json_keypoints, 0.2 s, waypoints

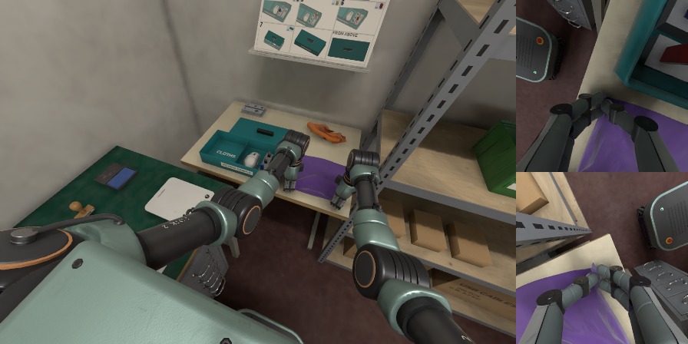R 615 -102 817, 0 1 -100, -93 37 0, 0, tips 0 -14 144, 12 1 146, -12 2 146. L 623 98 818, 0 0 -100, 95 31 0, 0, tips 0 7 146, 12 -5 147, -12 -5 147. Base. Head 22 50. Camera 125 29 1490, 60 24 -77, 37 -93 0
{"right": {"points": [615.7, -102.5, 936.6, 624.7, -105.4, 816.5, 606.1, -98.0, 816.6], "thumb": [0.0, -13.7, 144.0], "index": [11.5, 0.6, 145.6], "middle": [-11.5, 1.6, 145.9]}, "left": {"points": [622.9, 98.4, 938.0, 632.3, 100.9, 817.9, 613.3, 94.7, 818.0], "thumb": [0.0, 6.9, 145.6], "index": [11.5, -4.7, 146.8], "middle": [-11.5, -4.6, 147.1]}, "base": [0.0, 0.0, 0.000], "head": [0.383, 0.872]}

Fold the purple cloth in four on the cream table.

{"right": {"points": [619.0, -108.6, 960.2, 624.6, -105.5, 840.0, 606.0, -98.1, 841.0], "thumb": [0.0, 0.2, 138.0], "index": [11.5, -9.3, 140.6], "middle": [-11.5, -9.8, 140.0]}, "left": {"points": [626.0, 103.9, 961.1, 631.8, 100.8, 840.8, 612.7, 94.7, 841.7], "thumb": [0.0, -10.7, 137.1], "index": [11.5, 8.6, 140.5], "middle": [-11.5, 10.4, 140.2]}}
